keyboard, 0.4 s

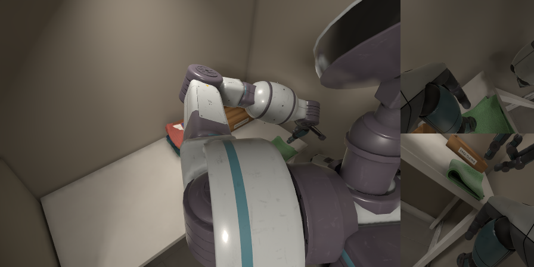R 534 961 739, 2 98 20, -46 -17 87, 16, tips 21 33 154, 23 84 155, 9 54 93. L 420 813 835, -33 93 15, -69 -13 -71, 7, tips 22 -38 153, 24 -78 155, 9 -54 91. Base. Camera 1701, -1 68 73, 100 2 0

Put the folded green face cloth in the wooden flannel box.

L> a15 r14 s16 i4 q6 l4 middle -1 0 1
